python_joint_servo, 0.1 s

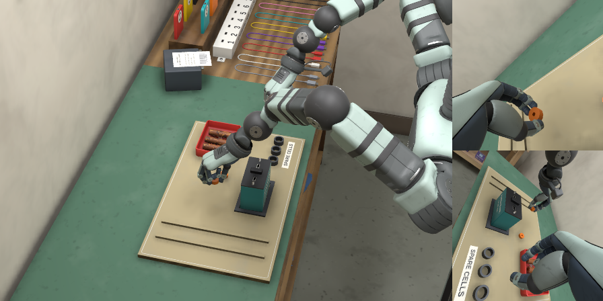R joints 148 48 26 118 22 -19 -75, 463 -197 998, -1 0 -100, 58 81 0, 13, tips 12 22 104, 13 57 106, 6 37 62, -8 34 55. L joints 126 -8 39 88 51 -3 22, 576 43 944, 1 0 -100, -94 -34 0, 16, tips 12 -25 105, 20 -54 106, 5 -53 105, -8 -34 50. Torso joints 721. Base. Camera 265 1357 2236, 16 -73 -66, -97 -23 2
right.servo_j([2.581, 0.843, 0.450, 2.056, 0.379, -0.327, -1.302])
right.gripper.move(0.013)
right.move_thumb(0.012, 0.022, 0.104)
right.move_index(0.013, 0.057, 0.106)
right.move_middle(0.006, 0.037, 0.062)
right.move_ring(-0.008, 0.034, 0.055)
left.servo_j([2.197, -0.138, 0.688, 1.537, 0.886, -0.049, 0.392])
left.gripper.move(0.016)
left.move_thumb(0.012, -0.025, 0.105)
left.move_index(0.020, -0.054, 0.106)
left.move_middle(0.005, -0.053, 0.105)
left.move_ring(-0.008, -0.034, 0.050)
torso.move(0.721)
base.move(0.000, 0.000, 0.000)

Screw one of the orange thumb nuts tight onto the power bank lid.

right.servo_j([2.579, 0.845, 0.449, 2.056, 0.377, -0.325, -1.304])
right.gripper.move(0.012)
right.move_thumb(0.013, 0.022, 0.104)
right.move_index(0.013, 0.057, 0.105)
right.move_middle(0.006, 0.036, 0.062)
left.servo_j([2.297, -0.129, 0.769, 1.620, 1.001, -0.118, 0.494])
left.gripper.move(0.001)
left.move_thumb(0.013, -0.031, 0.103)
left.move_index(0.019, -0.049, 0.104)
left.move_middle(0.005, -0.052, 0.104)
left.move_ring(-0.008, -0.035, 0.049)
torso.move(0.722)
